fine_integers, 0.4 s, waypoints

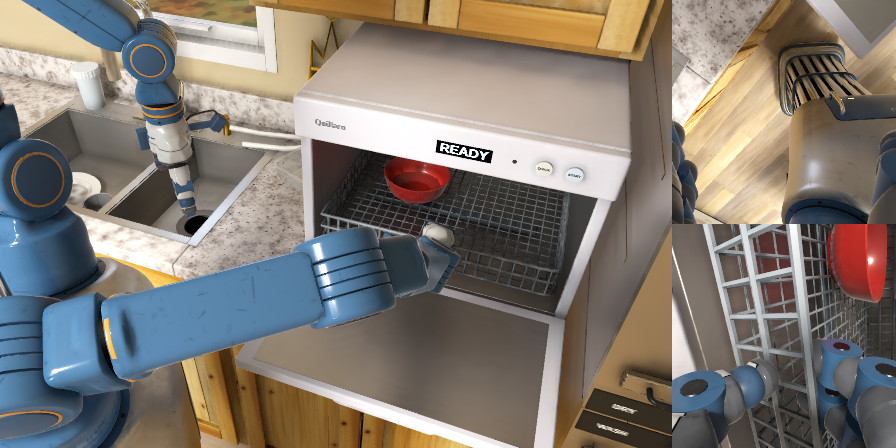R 677 58 80, 47 66 -58, 56 28 78, 12, tips 0 -15 113, 15 20 117, -15 20 116. L 251 183 285, 0 0 -100, 0 -100 0, 115, tips 0 72 116, 15 -71 117, -15 -71 117. Camera 179 -609 822, 31 70 -64, 91 -41 0
67682,5802,7959,11794,23976,13587,1166,0,-1460,11336,1536,1965,11692,-1520,1967,11643,25106,18335,28459,31411,0,-18,11460,0,7197,11558,1519,-7066,11729,-1522,-7066,11729

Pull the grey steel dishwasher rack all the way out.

57086,-4661,8008,11770,23856,13775,0,0,-500,10700,1533,839,11048,-1527,923,11121,25047,18305,28476,31413,-1,-5,11460,0,7197,11558,1519,-7066,11729,-1522,-7066,11729
